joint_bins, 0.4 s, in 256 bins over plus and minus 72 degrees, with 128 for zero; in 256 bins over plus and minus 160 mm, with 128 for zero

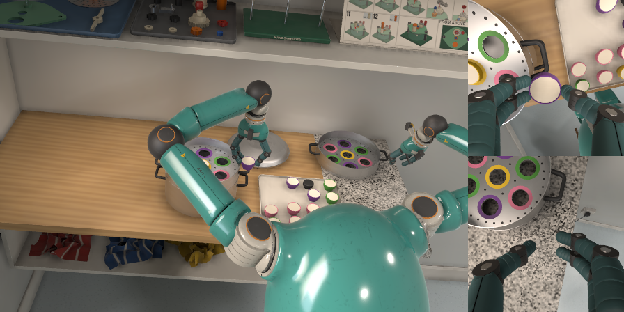R joints 130 120 -99 121 -89 68 -60, 463 -441 110, 41 -2 -91, 0 -100 1, 26, tips 0 -22 146, 12 21 147, -12 21 147. L joints 128 64 -69 106 -67 100 -48, 448 121 190, 0 -1 -100, -54 -84 0, 37, tips 0 28 145, 12 -27 146, -12 -27 146. Torso joints 389. Base. Camera -638 556 1097, 75 -26 -61, -26 -96 10

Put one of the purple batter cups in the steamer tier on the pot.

128 128 128 128 128 128 128 52 128 128 128 128 128 128 128 128 128 122 155 128 132 128 130 110 46 128 128 128 128 128 128 128 128 128 128 128 128 128
